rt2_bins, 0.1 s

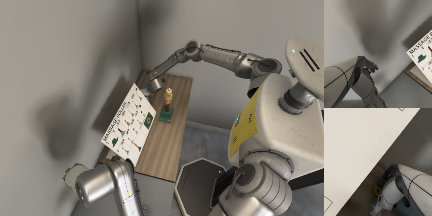R 723 -240 3, 0 1 -100, 98 18 0, 23, tips 15 24 122, 17 77 123, 6 47 80, -11 43 72. L 582 398 340, 0 0 -100, -100 0 0, 104, tips 9 10 133, 25 -112 135, 7 -113 135, -11 -113 131. Base. Camera 302 432 982, 21 -56 -80, -91 -40 4

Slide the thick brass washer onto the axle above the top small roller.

0 128 128 128 128 128 128 214 129 130 128 128 126 128 128 128 128 128 128 128 128 128 128 128 128 128 0 128 128 128 128 128 128 128 128 128 128 128 128 128 128 128
